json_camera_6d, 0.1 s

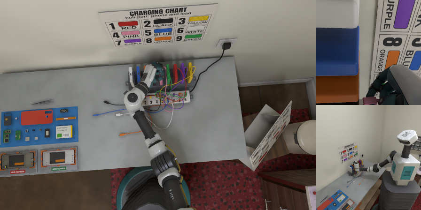R 29 -165 1137, 82 -22 53, -13 -97 -19, 0, tips 11 38 104, 19 56 108, 7 45 62, -10 43 56, -22 42 51. Base. Camera 2091, -1 -17 -99
{"arm": {"position": [0.029, -0.165, 1.137], "rotation": [-0.561, -0.089, 0.823, -0.131, -0.972, -0.195], "gripper": 0.000, "thumb": [0.011, 0.038, 0.104], "index": [0.019, 0.056, 0.108], "middle": [0.007, 0.045, 0.062], "ring": [-0.010, 0.043, 0.056], "little": [-0.022, 0.042, 0.051]}, "base": [0.000, 0.000, 0.000]}

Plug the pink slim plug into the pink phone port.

{"arm": {"position": [0.029, -0.165, 1.136], "rotation": [-0.561, -0.088, 0.823, -0.132, -0.972, -0.194], "gripper": 0.000, "thumb": [0.021, 0.057, 0.093], "index": [0.024, 0.034, 0.091], "middle": [0.007, 0.045, 0.062], "ring": [-0.011, 0.042, 0.056], "little": [-0.022, 0.042, 0.051]}, "base": [0.000, 0.000, 0.000]}
